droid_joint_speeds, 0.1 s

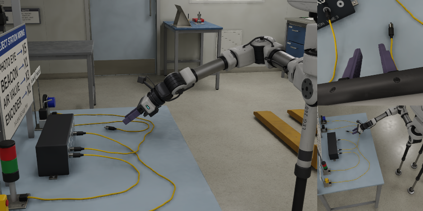R joints 105 100 -105 106 -127 33 57, 680 -481 71, 68 -39 -62, -49 -87 0, 34. Torso joints 577. Base. Camera 1118 792 549, -39 -87 -30, -91 41 0

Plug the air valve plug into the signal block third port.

[0.18, 0.03, -0.05, -0.05, 0.13, -0.16, -0.17, 0.70, 0.002, 0.000, 0.000, 0.00]
